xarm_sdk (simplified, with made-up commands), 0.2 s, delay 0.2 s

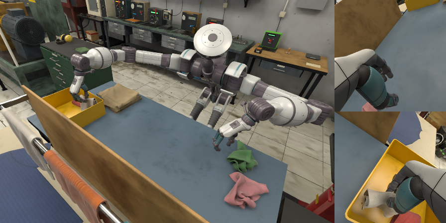R 832 -555 138, -30 1 -95, 95 0 -30, 3, tips 16 47 152, 30 69 153, 6 72 154. L 638 358 165, 0 0 -100, -82 57 0, 46, tips 21 -25 153, 30 -91 155, 6 -91 154. Base. Camera 1312 462 825, -65 -45 -61, -60 80 5
right.set_servo_cartesian([832.0, -555.4, 138.0, -162.6, -0.7, 89.7])
right.set_gripper_position(21)
right.move_thumb(16.2, 47.0, 151.7)
right.move_index(29.7, 69.3, 153.4)
right.move_middle(6.3, 71.5, 154.5)
left.set_servo_cartesian([637.9, 357.6, 164.7, 179.8, 0.0, -124.8])
left.set_gripper_position(332)
left.move_thumb(21.2, -24.6, 153.1)
left.move_index(29.9, -91.4, 154.8)
left.move_middle(5.6, -91.5, 154.4)
base.move(0.0, 0.0, 0.0)

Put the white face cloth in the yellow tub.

right.set_servo_cartesian([856.7, -555.0, 114.3, -159.0, -0.7, 89.6])
right.set_gripper_position(0)
right.move_thumb(24.4, 72.6, 141.4)
right.move_index(29.0, 53.2, 146.6)
right.move_middle(6.5, 61.2, 150.0)
left.set_servo_cartesian([638.0, 357.8, 164.3, 179.9, -0.1, -124.8])
left.set_gripper_position(336)
left.move_thumb(21.3, -24.7, 153.1)
left.move_index(29.9, -91.1, 154.8)
left.move_middle(5.6, -91.7, 154.4)
base.move(0.0, -0.1, 0.0)
